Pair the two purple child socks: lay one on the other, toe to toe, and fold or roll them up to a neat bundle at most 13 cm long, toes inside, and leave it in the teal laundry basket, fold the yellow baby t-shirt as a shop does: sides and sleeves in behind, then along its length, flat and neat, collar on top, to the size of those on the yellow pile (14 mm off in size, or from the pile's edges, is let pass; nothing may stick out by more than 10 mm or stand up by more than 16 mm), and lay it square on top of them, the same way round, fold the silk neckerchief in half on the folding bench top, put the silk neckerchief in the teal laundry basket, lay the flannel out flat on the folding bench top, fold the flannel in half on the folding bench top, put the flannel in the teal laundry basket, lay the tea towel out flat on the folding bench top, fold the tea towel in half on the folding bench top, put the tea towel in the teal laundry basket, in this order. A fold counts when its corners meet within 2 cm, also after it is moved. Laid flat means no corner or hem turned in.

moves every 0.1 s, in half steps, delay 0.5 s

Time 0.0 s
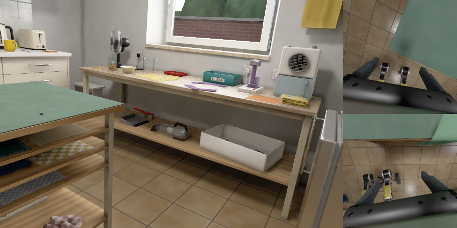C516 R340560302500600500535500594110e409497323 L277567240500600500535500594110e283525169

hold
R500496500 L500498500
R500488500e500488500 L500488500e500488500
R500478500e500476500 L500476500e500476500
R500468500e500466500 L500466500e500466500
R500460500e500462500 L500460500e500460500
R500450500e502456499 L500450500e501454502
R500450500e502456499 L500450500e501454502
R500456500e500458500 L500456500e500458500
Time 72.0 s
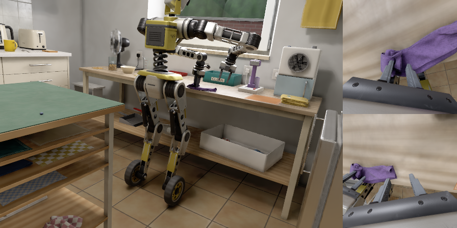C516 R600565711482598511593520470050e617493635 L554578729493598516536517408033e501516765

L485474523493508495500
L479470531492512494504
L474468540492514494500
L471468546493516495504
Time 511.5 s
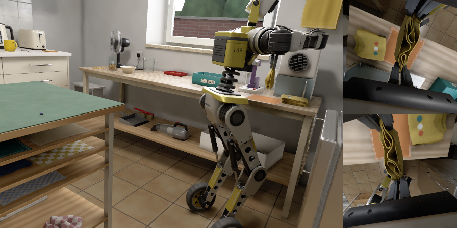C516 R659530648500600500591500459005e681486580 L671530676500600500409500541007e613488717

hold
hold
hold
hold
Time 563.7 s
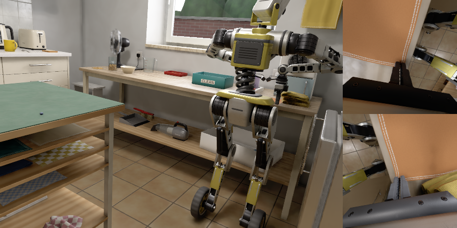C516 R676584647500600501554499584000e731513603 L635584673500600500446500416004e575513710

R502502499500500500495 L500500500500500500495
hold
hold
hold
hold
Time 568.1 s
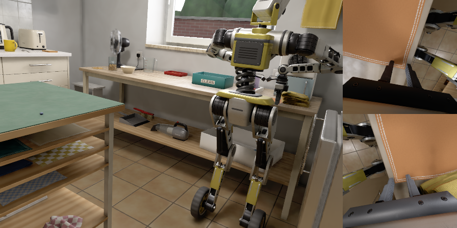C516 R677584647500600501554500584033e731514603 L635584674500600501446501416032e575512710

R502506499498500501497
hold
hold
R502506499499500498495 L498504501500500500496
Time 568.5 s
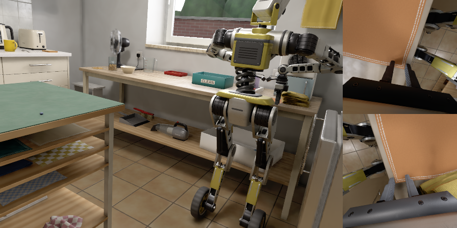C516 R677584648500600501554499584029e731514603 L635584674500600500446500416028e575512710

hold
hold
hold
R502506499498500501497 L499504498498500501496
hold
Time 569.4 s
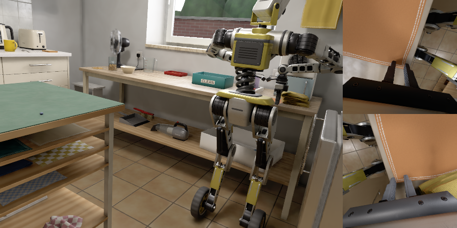C516 R677584648500600500553500585020e731514603 L635584674500600500446500416019e575512710

L499504498
hold
R500506497497500500497 L499504498500500500496
hold
hold
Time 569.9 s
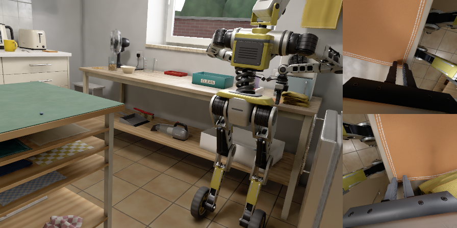C516 R677584648500600501553499585016e731514602 L635584674500600500446500416016e575512710

hold
R500506497500502500496 L500504500498500501497
hold
hold
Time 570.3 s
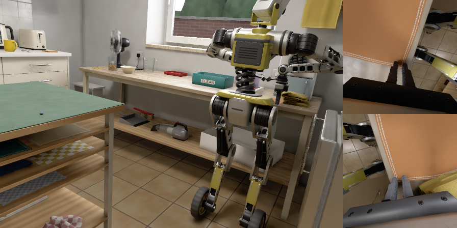C516 R677584648500600500553500585014e731514603 L635584674500600501446501416012e575512710

R500506500
R500506500498500501497 L500504500500500500497
hold
R502506499500500500505 L499504498500500500505
hold
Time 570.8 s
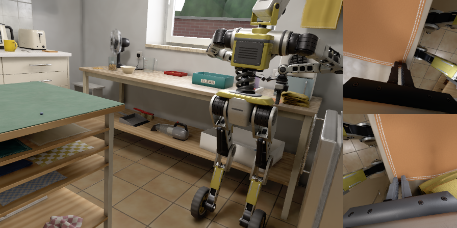C516 R677584648500600501554499584009e731514603 L635584674500600500446500416009e575512710

L497504500498500501497
R502506499498500501497
L500504500500498500507
R502506499499500498507
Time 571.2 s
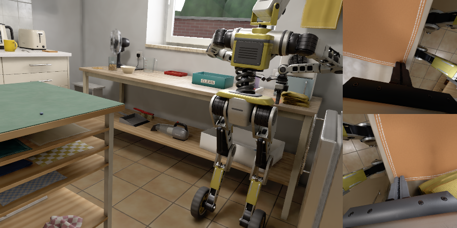C516 R677584648500600500554500584006e731514603 L635584674500600500446500416006e575512710

hold
hold
R500506497498500501495 L499504498498500501495
hold
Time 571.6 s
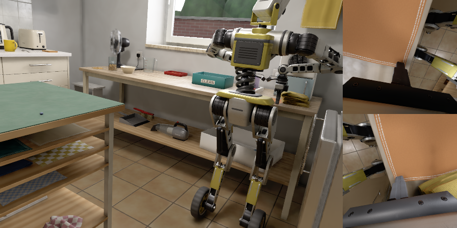C516 R677584648499600500554500584000e731514602 L635584674500600500446500416003e575512710

hold
hold
hold
hold
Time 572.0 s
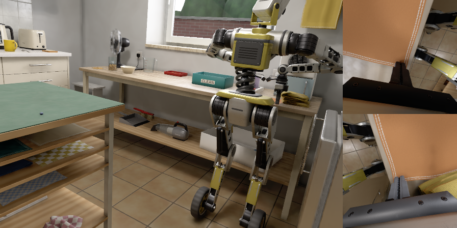C516 R677584648500600500554500584000e731514603 L635584674500600500447500415000e575512710

R502506499500500500500
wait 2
R500492500 L500494500
R500478500 L498484501
R498464501 L501476504
R497456503 L504474505500500500511
R497456503 L510478512
R495458504500500500510e502476509 L517482523500500500524
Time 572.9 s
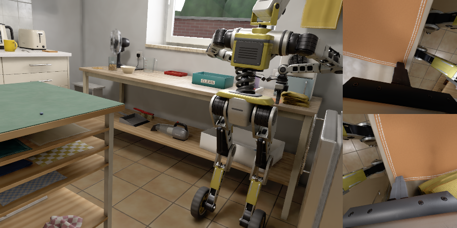C516 R677584647500600500554500584000e731514603 L635584674500600500447500415000e575512710

R495462507500500500509e500472513 L524484537
R495466510500500500522e498482513 L532486547500500500524
R492468512e495488515 L536488551
R490468516500500500529e494486518 L536490551502500499511
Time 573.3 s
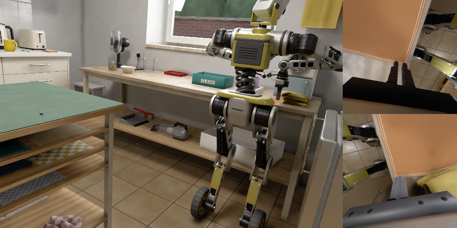C516 R676574648500600500554500584000e732510603 L637578676500600500447500415025e575509710

R490468519e493480522 L530492545
R490470519500500500518e493486519 L523496533
R489474518e491488521 L512508521
R492478515498500501507 L508520512
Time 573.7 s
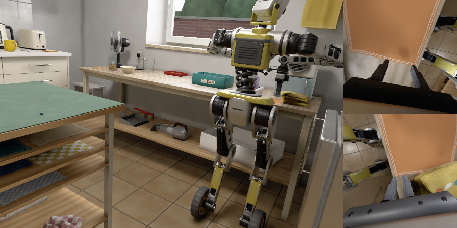C516 R675567650500600500554500584025e732505606 L643576685500600500447499415059e577507711

R495484512 L504534507
R496490508 L502540506
L503536503e507510496
L503526503
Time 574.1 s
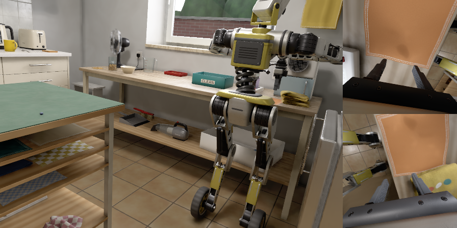C516 R673561654500600500553500584063e730502610 L648575692500600500447500415070e579506711

L500514500
hold
L500502500
R500500500
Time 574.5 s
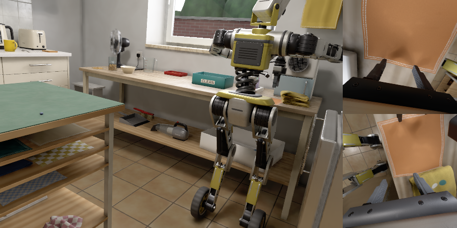C516 R672558656500600500554500584070e729501612 L649583693500600500447500415070e581509710

hold
hold
L500502500500500500493
hold
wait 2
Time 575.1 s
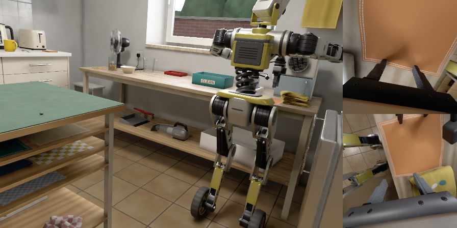C516 R672558656499600500554500584070e729501612 L649584694500600500447500416070e581510710

L500502500500500500496
hold
hold
hold
L500502500500500500494
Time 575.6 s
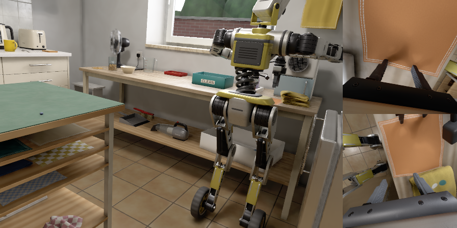C516 R672558656499600500554500584070e729501612 L649584694500600500446500416059e581510710

hold
hold
hold
L500502500500500500495
hold
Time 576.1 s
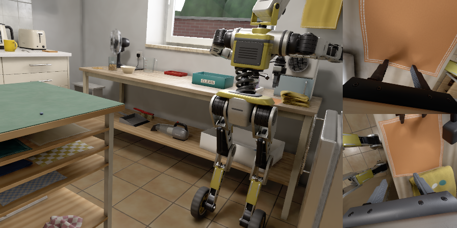C516 R672558656499600500554500584070e729501612 L649584694500600500446500416054e581510710

hold
hold
L498502501500500500494
hold
hold
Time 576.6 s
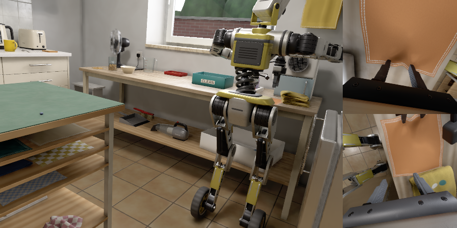C516 R672558656499600500554500584070e729501612 L649584693500600500446500416049e581510710

hold
L500502500500500500496
hold
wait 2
L500502500501500502494
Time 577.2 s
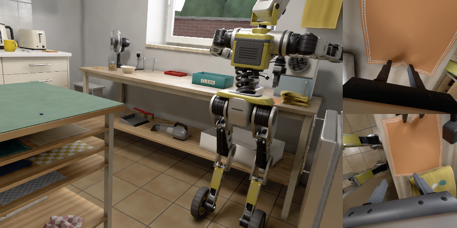C516 R672558656499600500554500584070e729501612 L649584694500600500446500416043e581510710

hold
L498502501500500500500
hold
L500502500500500500495
hold
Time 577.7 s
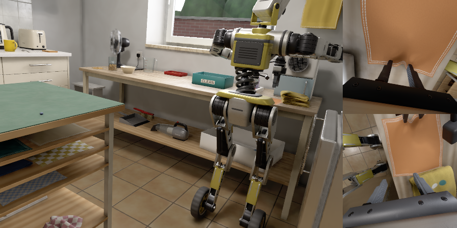C516 R672558656499600500554500584070e729501612 L649584693500600500446500416034e581510710

hold
hold
L500502500500500500494
hold
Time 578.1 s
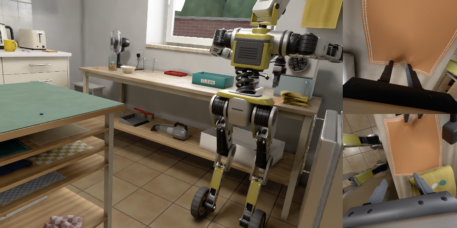C516 R672558656499600500554500584070e729501612 L649584694500600500446500416029e581510710

hold
hold
L500502500500500500495
hold
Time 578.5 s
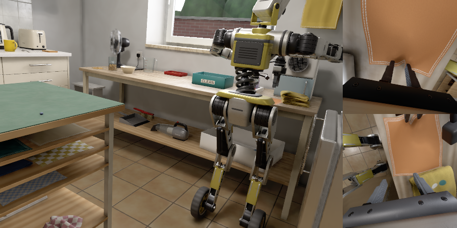C516 R672558656499600500554500584070e729501612 L649584693500600500446500416023e581510710

hold
hold
L498502501500498500494
hold
L500502500500500500500
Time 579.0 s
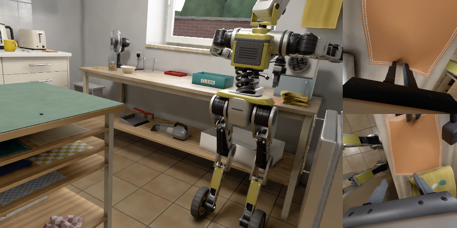C516 R672558656499600500554500584070e729501612 L649584693500600500446500416019e581510710

hold
L498502501500500500496
hold
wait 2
L500502500500500500497
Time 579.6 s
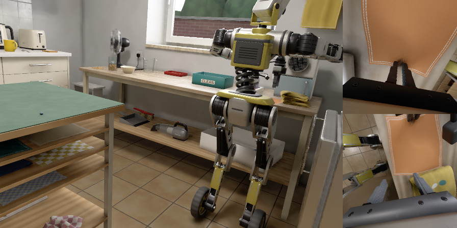C516 R672558656499600500554500584070e729501612 L649584693500600500446500416013e581510710

hold
L500502500500500500505
hold
L498502501500500500495
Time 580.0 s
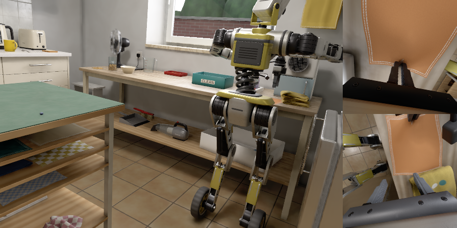C516 R672558656499600500554500584070e729501612 L649584693500600500446500416009e581510710

hold
hold
hold
hold
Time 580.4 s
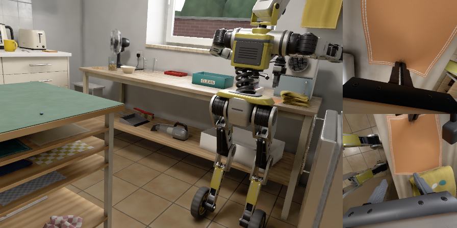C516 R672558656499600500554500584070e729501612 L649584693500600500446500416006e581510710

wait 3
L500494500
L500488500
L501480502
L500478500
L500480500
L500486500
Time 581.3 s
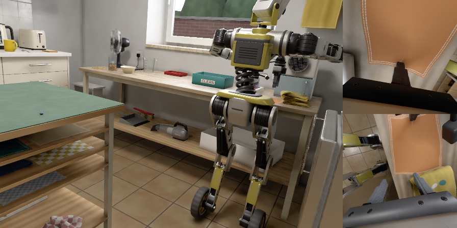C516 R672558656499600500554500584070e729501612 L649584693500600500446500416000e581510710

L500492500
hold
hold
hold
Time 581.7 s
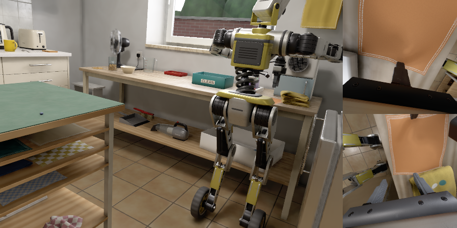C516 R672558656499600500554500584070e729501612 L649580693500600500446500416000e580508711

L510502499500500500530
L520502496500500500540
L526502494500500500540
L525502495500500500540
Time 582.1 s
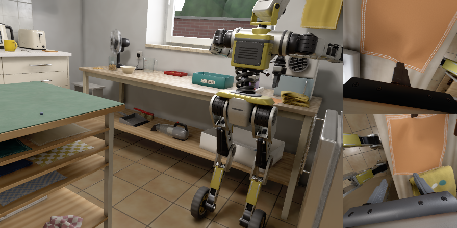C516 R672558656499600500554500584070e729501612 L649579694500600500446500416000e580507711

L520502496500500500536
L516502497
hold
L503502500
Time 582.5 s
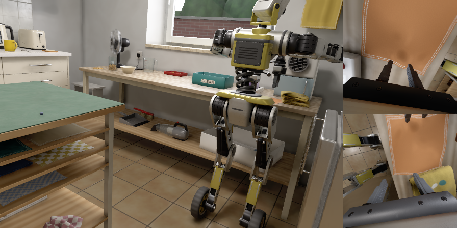C516 R672558656499600500554500584070e729501612 L652579693500600500446500416049e584508710

L500506500
L502510499
L502516499
L502520499
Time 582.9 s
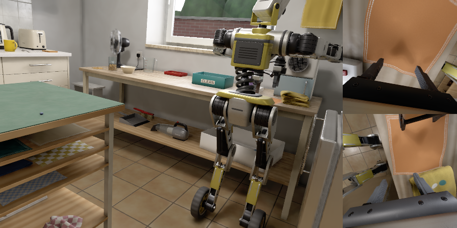C516 R672558656499600500554500584070e729501612 L655579692500600500446500416085e587509710

L502518499
L500514500
hold
L500502500
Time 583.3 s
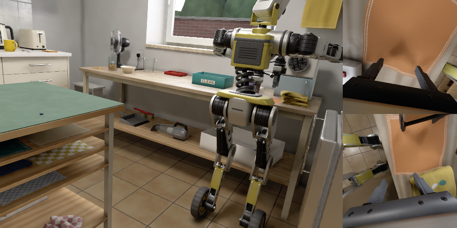C516 R672558656499600500554500584070e729501612 L656581692500600500446500416085e587510709

hold
hold
L500502500500500500497
hold
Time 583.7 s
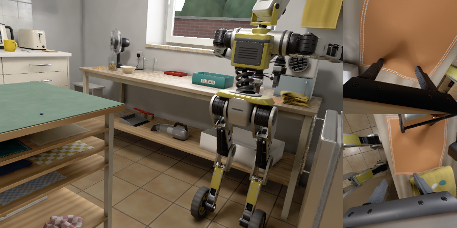C516 R672558656499600500554500584070e729501612 L656584692500600500446500416085e588511709

L500502500500500500497
hold
L500502500500500500497
hold
L500502500500500500497
hold
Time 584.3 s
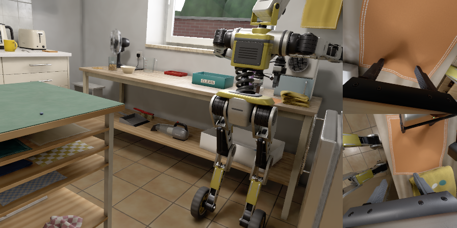C516 R672558656499600500554500584070e729501612 L656584692500600500446500416079e588511709

L500502500500500500497
hold
L500502500500500500497
hold
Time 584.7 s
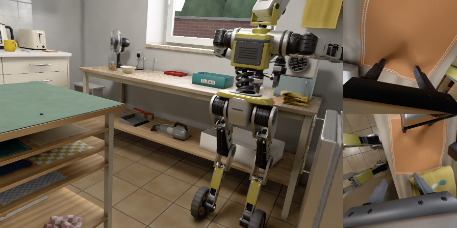C516 R672558656499600500554500584070e729501612 L656584692500600500446500416074e588511709

L500502500500500500497
hold
L498502501500500500497
hold
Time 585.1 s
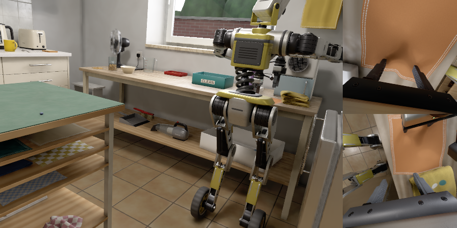C516 R672558656499600500554500584070e729501612 L656584692500600500446500416068e588511709

L500502500500500500497
hold
L500502500500500500497
hold
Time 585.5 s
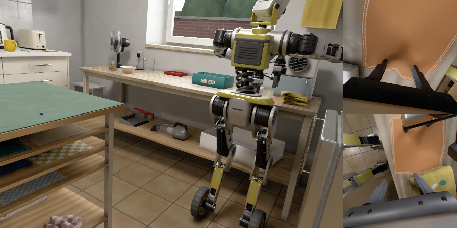C516 R672558656499600500554500584070e729501612 L656584692500600500446500416063e588511709

L500502500500500500497
hold
L500502500500500500497
hold
